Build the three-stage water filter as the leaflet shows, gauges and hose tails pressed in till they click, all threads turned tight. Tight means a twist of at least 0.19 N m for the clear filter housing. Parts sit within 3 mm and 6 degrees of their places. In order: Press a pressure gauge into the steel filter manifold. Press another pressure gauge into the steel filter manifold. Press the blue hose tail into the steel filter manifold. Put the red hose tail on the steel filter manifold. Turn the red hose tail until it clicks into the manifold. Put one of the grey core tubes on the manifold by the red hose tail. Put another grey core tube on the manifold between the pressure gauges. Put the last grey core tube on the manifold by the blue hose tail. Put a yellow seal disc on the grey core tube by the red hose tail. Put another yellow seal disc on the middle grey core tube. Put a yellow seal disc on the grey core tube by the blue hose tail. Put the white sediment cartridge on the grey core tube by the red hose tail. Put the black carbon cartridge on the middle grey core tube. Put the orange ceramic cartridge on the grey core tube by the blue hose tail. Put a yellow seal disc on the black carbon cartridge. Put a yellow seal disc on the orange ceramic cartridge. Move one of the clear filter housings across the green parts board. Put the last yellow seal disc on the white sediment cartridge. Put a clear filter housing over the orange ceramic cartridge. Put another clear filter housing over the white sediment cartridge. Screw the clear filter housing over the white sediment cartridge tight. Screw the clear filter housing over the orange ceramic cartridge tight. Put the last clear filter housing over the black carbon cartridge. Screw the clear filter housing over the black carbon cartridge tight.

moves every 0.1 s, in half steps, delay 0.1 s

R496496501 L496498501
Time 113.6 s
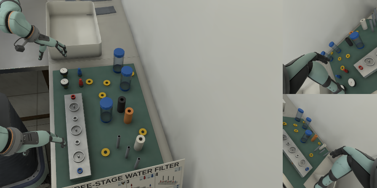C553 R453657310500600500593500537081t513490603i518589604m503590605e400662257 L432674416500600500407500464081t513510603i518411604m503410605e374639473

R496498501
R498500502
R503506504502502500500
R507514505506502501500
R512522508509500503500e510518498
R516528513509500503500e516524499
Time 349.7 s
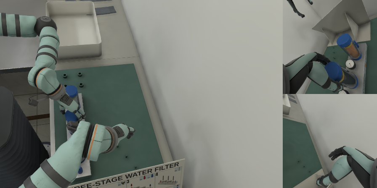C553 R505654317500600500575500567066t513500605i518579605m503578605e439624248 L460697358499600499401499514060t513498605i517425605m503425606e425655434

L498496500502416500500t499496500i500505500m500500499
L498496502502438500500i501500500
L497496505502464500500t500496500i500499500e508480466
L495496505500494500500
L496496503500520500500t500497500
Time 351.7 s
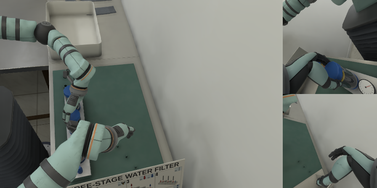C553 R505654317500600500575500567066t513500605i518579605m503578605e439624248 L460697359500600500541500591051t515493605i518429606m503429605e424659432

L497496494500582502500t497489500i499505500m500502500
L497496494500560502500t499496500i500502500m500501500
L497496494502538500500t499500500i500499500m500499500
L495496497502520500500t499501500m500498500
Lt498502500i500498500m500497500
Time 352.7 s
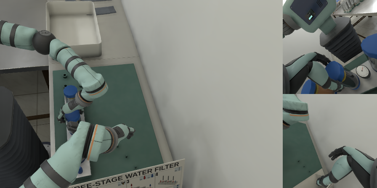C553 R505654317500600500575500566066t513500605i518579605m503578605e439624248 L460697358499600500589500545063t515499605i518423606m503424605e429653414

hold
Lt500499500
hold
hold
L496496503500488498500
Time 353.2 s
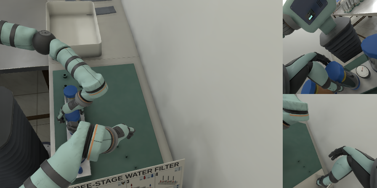C553 R505654317500600500575500567066t513500605i518579605m503578605e439624248 L460697358499600501589500545065t513500605i518422606m503423605e428653414

L496496503500472498500
L496498503500450500500
L496498503500428500500
L497498505500414500500
L496498503498404500500
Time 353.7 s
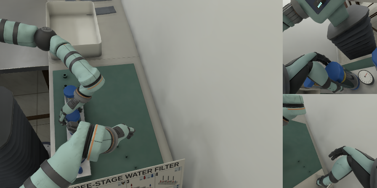C553 R505654317500600500575500567066t513500605i518579605m503578605e439624248 L460697358500600501567499575065t513499605i518422606m503423605e427657424

L496498503498400500500e470524574
L496498503500402498500
L498498500500402498500
L498496500498402500500e486492535
L498496500498400500500
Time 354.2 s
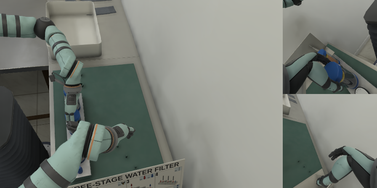C553 R505654317500600500575500567066t513500605i518579605m503578605e439624248 L460697359500600501471499596065t513499605i518422606m503423605e419659445

L498498500500400500500
L498496500500400498500e513492480
L498496502500400498500t500498500i500501500m500503500
L498496502500400498500t500496500i500503500m500505500
L498496500500400500500t500496500m500505500
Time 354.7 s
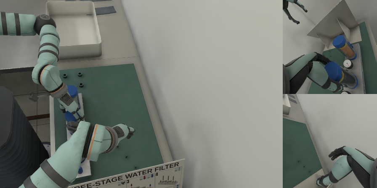C553 R505654317500600500575500567066t513500605i518579605m503578605e439624248 L460697359499600500409499541064t513499605i518423606m503423605e421657441

L498496500502408500500t500496500i500503500m500505500
L498496502502420500500t500496500i500503500m499500500
L498496502502440500500t500496500m500499500
L496496503502464500500t500496500i500503500m500499500
L496496503502494500500t500496500i500498500
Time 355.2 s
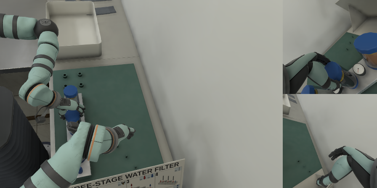C553 R505655317500600500575500566066t513500605i518579605m503578605e439624248 L460697358500600499406500465055t513494605i518426606m503426605e428648425

L496496503500522500500t500499500i499500500m500501500
L496498503500548500500t500494500i500504500m500503500
L496500503500570500500t500489499i500508499m500505499
L496498503500588500500t500487499i500509500
L498498502500598500500t500486498i500509499m500506499
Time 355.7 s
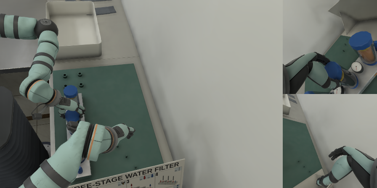C553 R505654317500600500575500567066t513500605i518579605m503578605e439624248 L460697359500600500400500501052t514491605i518427605m503426605e424655435

L498498502498600500500i500509500m500507500
L498498502498600500500
L498498500498600500500m501506500
L498498500498600500500e493510509
L498498500498600502500
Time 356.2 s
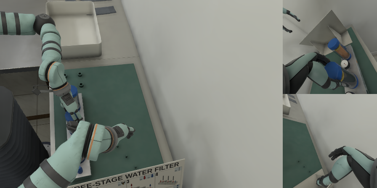C553 R505654317500600500575500567066t513500605i518579605m503578605e439624248 L460697359500600501435499576051t514492604i518428605m503428605e419658445

L498498498498600502500
L500498498498600500500
L498498498498602500500
L497498496500602502500t498484499m500504500
L497498496500600502500
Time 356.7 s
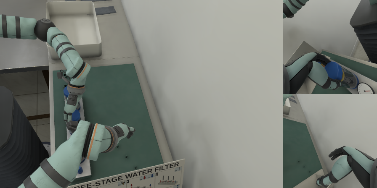C553 R505654317500600500575500566066t513500605i518579605m503578605e439624248 L460697359500600500533500594051t515492604i518429605m504429605e424658432

L497498496500592500500
L495498497500582500500t498488499i499505500m500503500
L495498497500560500500t499496500i500502500m500501500
L495498495500536500500t500501500i500499500m500499500
L495498497502506500500t499501500i500499500m500498500
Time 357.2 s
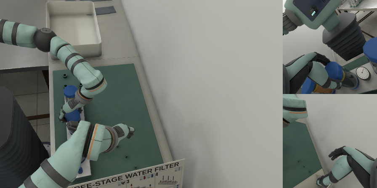C553 R505654317500600500575500567066t513500605i518579605m503578605e439624248 L460697359500600499587500549052t516494605i518429606m504429606e428654416

L496496499502478502500t498501500i500498500m500497500
L496496501500452502500t498501500i500497500m500497500
L496498503500430500500t498504500i500494500m500495500
L494498503500412500500t499504500
L494496503500402500500t499503500
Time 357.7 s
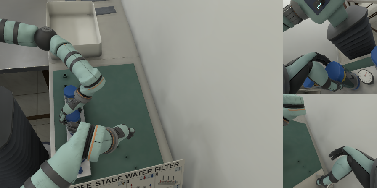C553 R505655317500600500575500567066t513500605i518579605m503578605e439624248 L460697358500600501568500573060t514498604i518426606m504425606e427656424

L496496503500400500500t499501500
L498498500500400500500t499499500e472508564
L498498500500400498500
L498496500498400498500e484488539
L498498500498402500500
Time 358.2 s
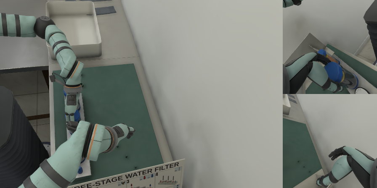C553 R505654317500600500575500567066t513500605i518579605m503578605e439624248 L460697359500600501480499598065t513500604i518422606m504422606e420658443

L498498502500402500500e504490499
L498496502500400498500
L498496500500398498500t500497500i499502500m500502500
L498496500500398498500t500495500i499504500m500505500
L498496500502402500500t500495500
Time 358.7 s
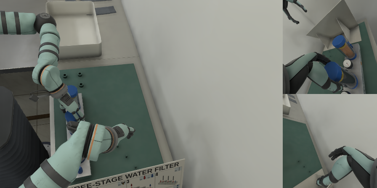C553 R505654317500600500575500567066t513500605i518579605m503578605e439624248 L460697359499600500409499541064t513499604i518422606m504423606e422655441

L498496500502408500500t500495500i500504500m500505500
L498496502502418498500t500495500i500504500m500500499
L499496504502440500500t500495500i500499500
L497496505502462500500t500495500
L496496503502482500500t500498500i500501500m500501500
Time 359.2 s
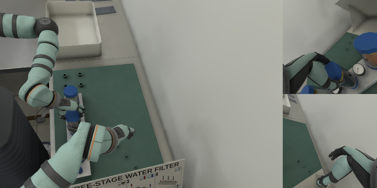C553 R505655316500600500575500566066t513500605i518579605m503578605e439624248 L460697358500600499406500465054t513493604i518427606m504425605e429646425

Lt501493500i500506500m500503500
L498496502t502489499i500511500m500505500
Lt502487499m500505500
Lt502486499i499510500m500505500
hold
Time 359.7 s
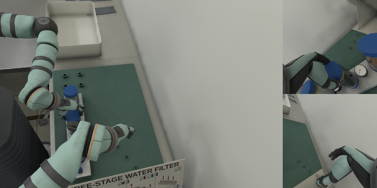C553 R505654317500600500575500567066t513500605i518579605m503578605e439624248 L460697359500600500409500458052t512491604i518427606m504427605e429644422

hold
Li500510499
L498498500
hold
hold
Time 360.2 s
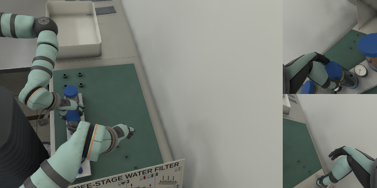C553 R505654317500600500575500567066t513500605i518579605m503578605e439624248 L460697359500600500409500458052t512491605i518428605m504427605e429644422

hold
L498496500
L498496500500512500500
L498498500500526500500
L498498500498550500500
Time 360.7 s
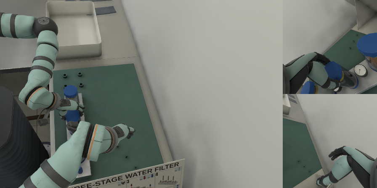C553 R505654317500600500575500567066t513500605i518579605m503578605e439624248 L460697359500600500408500461051t512491605i518428605m504427605e429645423

L498498500498572500500
L498498502500586500500
L498498500500596500500
L498498500500600500500
L498498500498600500500
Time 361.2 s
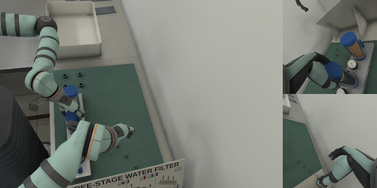C553 R505654317500600500575500567066t513500605i518579605m503578605e439624248 L460697359499600500404499528051t513492605i518428605m503428605e423655438

L498498500498600500500
L498498498498602500500
L500498498498600500500
L498498498498600500500e511518468
L498498498500602502500
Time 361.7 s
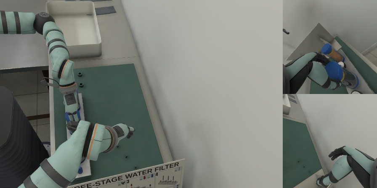C553 R505654317500600500575500567066t513500605i518579605m503578605e439624248 L460697359500600500476500597052t515493605i518429605m504429605e420658443

L497498496500602502500
L497498496498602500500
L495498497498600500500t498484498i499507500m500502500
L495498497500594500500
L495498497502582500500t497488499i499506500m500501500
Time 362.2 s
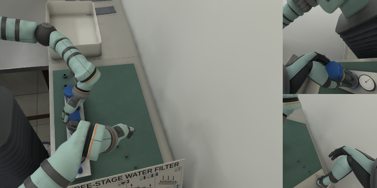C553 R505654317500600500575500567066t513500605i518579605m503578605e439624248 L461697359500600499558500582051t516493605i518429605m504429605e426657428

L495496497502560500500t499496500i500502500m500501500
L495496497502536500500t500501500i501500500m500499500
L496498499502508500500t500502500i500499500
L496498501502480500500t499502500i500498500m500498500
L494496503500452500500t499502500i500497500m500497500
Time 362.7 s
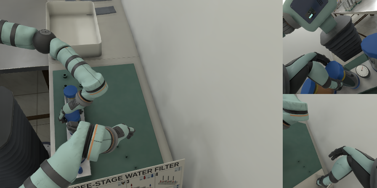C553 R505654317500600500575500567066t513500605i518579605m503578605e439624248 L461698358500600500587500549055t517495605i519427605m504428605e428653415

L494498503500430500500t498504500i500495500m500494500
L497498505500412500500t498504500m500495500
L496496503500402500500t497503500
L496496503500400500500t498501500
L496498501500400500500
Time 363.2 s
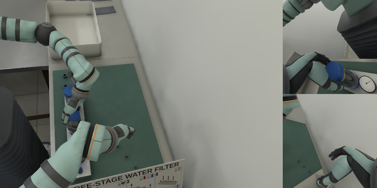C553 R505654317500600500575500567066t513500605i518579605m503578605e439624248 L461697359500600501527499596065t514500605i518422605m504422605e423659437

L496498501498400500500
L498498500498402500500
L498496500500400500500e495484519
L496496501500400498500
L498496502500400498500
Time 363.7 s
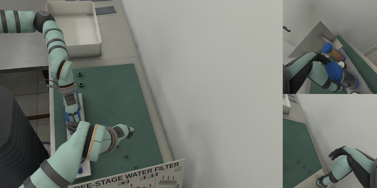C553 R505654317500600500575500567066t513500605i518579605m503578605e439624248 L460698359499600501445499584065t513500605i518422605m504422605e420655446

L500496502500398498500t499497500i499503500m500503500
L498496500500398498500t499495500i499505500m500505500
L498496500500400498500
L500496500502408500500t500495500i500505500m500505500
L498498502502418500500t500496500i500505500m500505500
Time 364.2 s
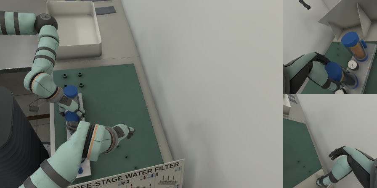C553 R505654317500600500575500567066t513500605i518579605m503578605e439624248 L460697359500600499400500504058t512496605i517426605m504426605e426650434

L496498503502440500500t500496500i500505500m500501500
L496496503502462500500t500501500i500501500
L496496503500480500500t501495500i500503500m500502500
L496496503500494500500t501490500i500507500m500504500
Lt501485499i499509499m500506499
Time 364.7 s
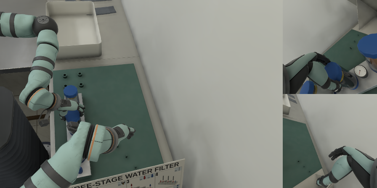C553 R505655317500600500575500567066t513500605i518579605m503578605e439624248 L461697358500600499410500456054t512494605i518428605m504427605e429642422

Lt501487499
L496496501500502500500t501486499i499510499m500506499
L496496503500512500500
L496498503500526500500
L496498501500550500500t500487499
